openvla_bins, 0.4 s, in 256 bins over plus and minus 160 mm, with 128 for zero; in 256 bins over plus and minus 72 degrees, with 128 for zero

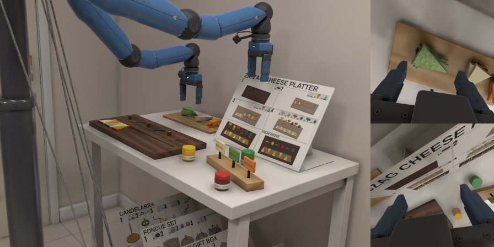R 266 -174 1609, -2 96 26, 30 26 -92, 94. L 25 -110 2035, -2 96 27, 74 19 -64, 85. Base. Camera 520, 2 -96 -26

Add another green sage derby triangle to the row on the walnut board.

128 128 128 128 128 128 255 128 144 132 127 157 136 230 128 128 128
